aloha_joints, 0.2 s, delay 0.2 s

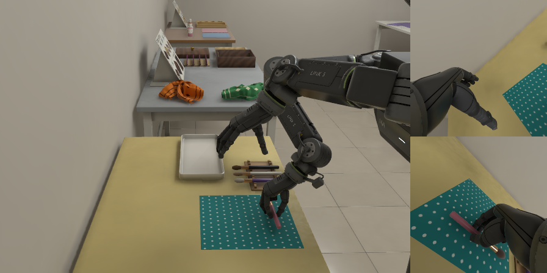R joints 88 12 -121 116 37 -79 120, 418 14 29, 0 0 -100, 100 0 0, 8, tips 13 28 105, 20 48 106, 5 49 106, -8 35 49, -18 34 45. L joints 119 42 -110 115 73 -70 77, 525 125 270, 0 0 -100, -100 0 0, 81, tips 13 10 103, 18 -89 104, 3 -89 105, -11 -90 102, -24 -88 86. Torso joints 690. Base. Camera 634 969 663, -3 -92 -39, -100 3 1
[2.078, 0.726, -1.921, 2.004, 1.275, -1.221, 1.349, 1.00, 0.013, 0.010, 0.103, 0.018, -0.089, 0.104, 0.003, -0.089, 0.105, -0.011, -0.090, 0.102, -0.024, -0.088, 0.086, 1.538, 0.214, -2.109, 2.031, 0.654, -1.382, 2.102, 0.10, 0.013, 0.028, 0.105, 0.020, 0.048, 0.106, 0.005, 0.049, 0.106, -0.008, 0.035, 0.049, -0.018, 0.034, 0.045, 0.690, 0.000, 0.000, 0.000]

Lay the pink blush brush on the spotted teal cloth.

[2.078, 0.726, -1.921, 2.004, 1.276, -1.221, 1.349, 1.00, 0.013, 0.010, 0.103, 0.018, -0.089, 0.104, 0.003, -0.089, 0.105, -0.011, -0.090, 0.102, -0.024, -0.088, 0.086, 1.504, 0.193, -2.129, 1.996, 0.625, -1.371, 2.116, 0.00, 0.015, 0.036, 0.103, 0.019, 0.044, 0.104, 0.005, 0.047, 0.104, -0.008, 0.035, 0.050, -0.018, 0.034, 0.045, 0.690, 0.000, 0.000, 0.000]
